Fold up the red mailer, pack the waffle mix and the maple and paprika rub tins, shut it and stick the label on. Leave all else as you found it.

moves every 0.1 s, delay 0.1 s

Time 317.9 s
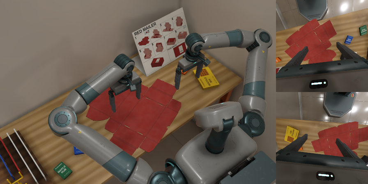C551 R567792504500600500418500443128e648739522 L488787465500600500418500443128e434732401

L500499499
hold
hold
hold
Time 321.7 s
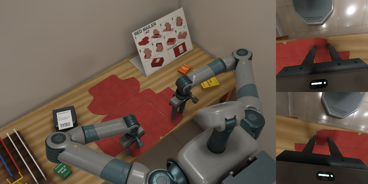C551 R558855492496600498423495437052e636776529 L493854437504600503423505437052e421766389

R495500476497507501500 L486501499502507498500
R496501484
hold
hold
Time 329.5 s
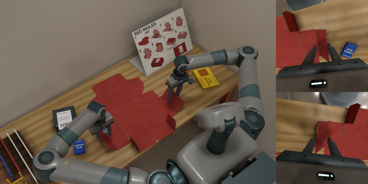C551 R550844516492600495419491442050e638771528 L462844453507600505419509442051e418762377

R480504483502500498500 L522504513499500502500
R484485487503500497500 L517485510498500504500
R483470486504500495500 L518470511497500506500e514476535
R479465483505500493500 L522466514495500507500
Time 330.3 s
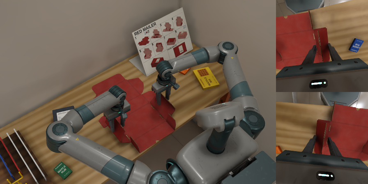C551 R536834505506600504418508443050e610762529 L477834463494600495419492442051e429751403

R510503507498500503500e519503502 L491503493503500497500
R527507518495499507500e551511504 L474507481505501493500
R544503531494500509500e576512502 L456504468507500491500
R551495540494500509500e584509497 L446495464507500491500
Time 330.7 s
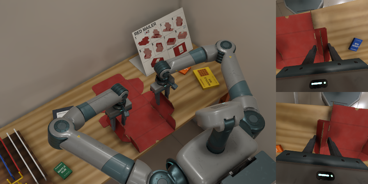C551 R540835508503600502419504442050e623764530 L473835461497600498418496442051e423754391

R537488547495500507500e562505495 L443488480506500493500
R513487552497500505500e527502497 L446487505
R484493556e489500501 L451492534501500498500
R464501556e463501504 L459501553e508504536
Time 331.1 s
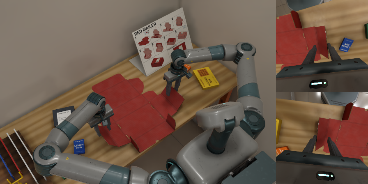C551 R550831524495600496419493442050e638764528 L453832456505600504418507443050e419755376

R451517539500500500500e448509505 L480517558e512512549
R446530517 L501531555e515516555
R453546494 L521545542e515523549
R463550482 L529551530e514527541
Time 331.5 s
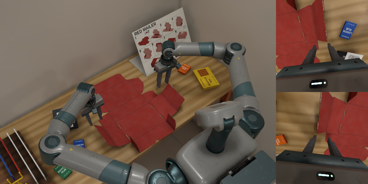C551 R534839537495600495419493442050e620769530 L447839476507600503419507442050e423760393

R477545482 L524545516501500501500e510523527
R488534488 L515534508
R494519493 L508519503
R496507495 L506508503
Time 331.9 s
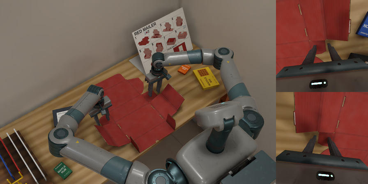C551 R526854533495600496419493442050e614776529 L454854482506600503419507442050e426767400

R495501495 L506501503
R494500495 L508501504
hold
hold
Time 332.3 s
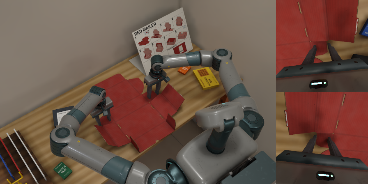C551 R524854531495600496418494442051e612776529 L455854483505600503418506442052e427767402

hold
R496495497 L504496502
R494490497 L504490503
R492482495 L505483504
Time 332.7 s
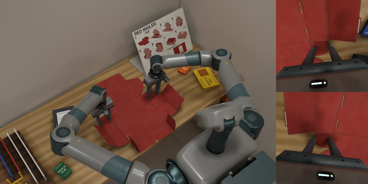C551 R524854532495600496418494443051e612776529 L455854483504600503419505442052e427767402

R491477493 L509477505
R489473490498500503500 L513474507503500497500
R489475490497499505500 L513475507504500495500
R498486496496499506500 L504485501504500494500
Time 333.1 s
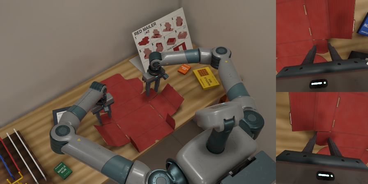C551 R522845530494600496418493443051e610772529 L457845484505600504419507442052e427763402

R509501504496500506500 L493500493504501494500
R513520508496500505500 L488520490503500495500e491516482
R510529506 L491530492e495519491
R502525500 L500525498501500499500e500513501
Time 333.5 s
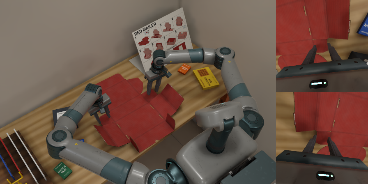C551 R524850532489599492419486443050e617775529 L454850482511599508419514442050e424767396

R495512495500500500500 L507512503
R492494493501500499500 L509493505500500501500
R492481493502500499500 L509481505499500502500
R489473491 L512473507
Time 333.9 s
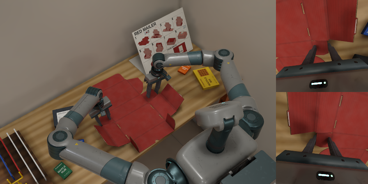C551 R523851531490599493419488443051e614776529 L456851483510599507419512442051e425767398

R485471488 L517471511
R478473483499500501500 L524473515501500499500
R471477478498500502500 L530476520502500497500
R465484474495500506500e478498497 L535483524505500493500e509498517
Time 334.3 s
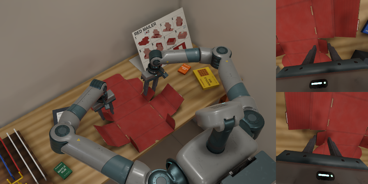C551 R516842526490599493419487443050e608771529 L463841488510599508419513442051e428762403

R462491471492500511500e486506498 L539492527508500489500
R464503472490500515500e496520498 L537504525511500485500
R468514476489500517500 L534515522512500484500
R476524482490500515500 L524524517510500486500
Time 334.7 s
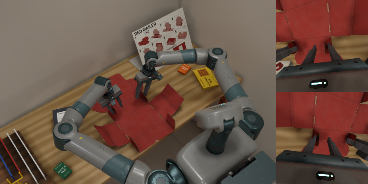C551 R503841517475595482423469445050e605776528 L475841497525595518423531445051e429767406

R485530488492500511500 L517530511508500489500
R493524494 L509524505
R499513498 L503512501502500498500
R507493504504500495500 L494493494497500506500
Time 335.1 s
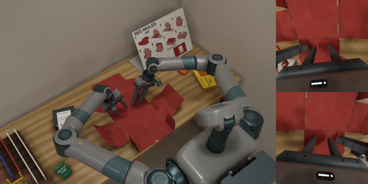C551 R499849514466591476426458447050e607785528 L479849500534591524426542447050e428776404

R515480509508500488500 L486481489491500512500
R521475516512500484500 L478476485488500517500
R525478517513500483500 L475478483487500517500
R531486513512500484500 L475487484486501514500
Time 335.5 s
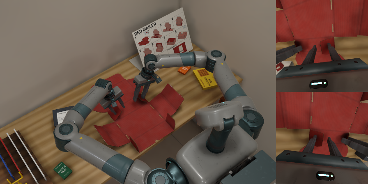C551 R505843519481597487421477443050e603775528 L473843496518597513421523444050e430766408

R537492504509500486500 L478494488484501509500
R544497486506500491500 L484500493482501502500
R549500467 L490503496481501496500
R551502450501500498500e533496504 L493505498481501492500e525511535
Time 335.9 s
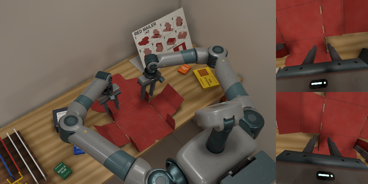C551 R519842516493600496419492442050e609770529 L466843493513599492419507442050e436764417

R549503440e530498503 L494505499481501490500
R548503435500500499500e525500502 L494505499481501490500
R546504435e518502501 L494504499481501490500
R541506442 L495505498483501491500
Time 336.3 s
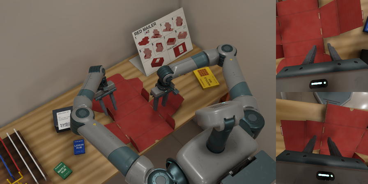C551 R536843495494600497419493442050e618769530 L464845493525592469419503442050e446769429

R534508450500500498500 L496505498484501492500
R526511458501500497500 L500509494489501495500
R520515464501500496500 L504514491493500497500
R513512476501500496500 L503512490
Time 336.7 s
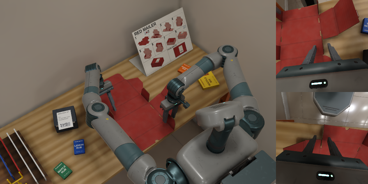C551 R547847479496600499418496442050e617771530 L464848492533583455418501442050e457777439

R506506487 L502507494499500500500
R502501495
hold
hold
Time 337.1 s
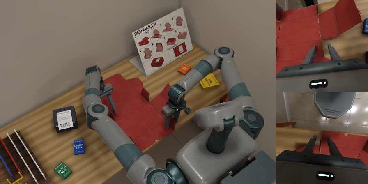C551 R548849476499600499418498442050e615773529 L464850491533583454418500442050e457778439

hold
hold
L500498497
R500499498 L501498496
hold
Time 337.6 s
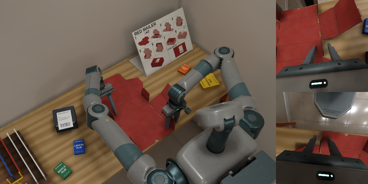C551 R548849476499600499418498442050e615773529 L464850491533583454418500442050e457778439

hold
hold
R500499499500500500460 L500499498500500500460
R500499500500500501460 L500499499501500500460
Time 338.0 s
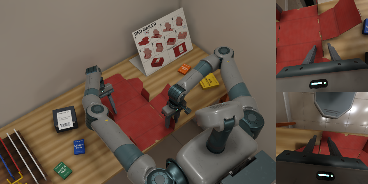C551 R548849476499600499418498442050e615773529 L464849491533583454418500442036e456778438

R500499500499500502460 L500499499501500499464
R500499501499500502480 L499499499
R499499501498500502500 L499499499501500499500
R499500501498500502500 L499499499501500499500
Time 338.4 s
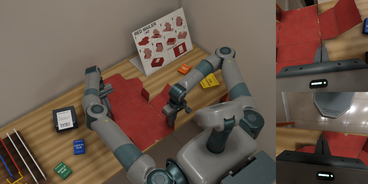C551 R548849476496600497419496442002e617773530 L464850491533583455418502442002e456778438

R499499501497500501500 L499499499502500499500
R499496503490500495500 L500498499505500502500
R497492505482500487500 L501496498508500506500
R495490506475500482500 L501495497511500508500
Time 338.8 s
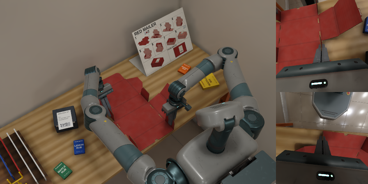C551 R548847478501599487419493442002e619773530 L464849491531586460419502442002e452776435

R494490507473501480500e482507499 L501495496512500508500e471481473
R494491507472501480500e476512498 L502495496512501508500
R493493508472501480500e469518496 L502495496512501508500
R493494508472501480500e464524494 L502494496512501508500
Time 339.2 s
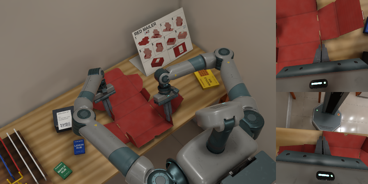C551 R545843481524586455417494445002e612776529 L464848490522594473418503442002e442769425

R493496508472501480500e460527492 L502494495512500508500
R493497508473500481500e457526490 L503494495512500509500
R493499508474500482500e455520488 L503495495512500509500
R495500505482500487500e466512490 L502495497508501506500
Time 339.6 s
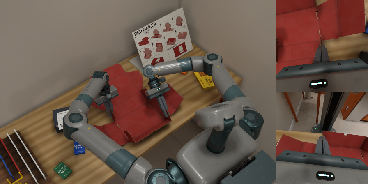C551 R542841485541558430416495447002e598784526 L465846489512598486418502442002e436764417

hold
hold
hold
hold
hold
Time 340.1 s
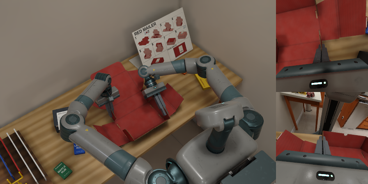C551 R542841486544550426415496447002e594785525 L465846489511599489418503443002e435763415

hold
L501499500
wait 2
R501502497500500500540 L501499500
R501502497500500500540e496499499
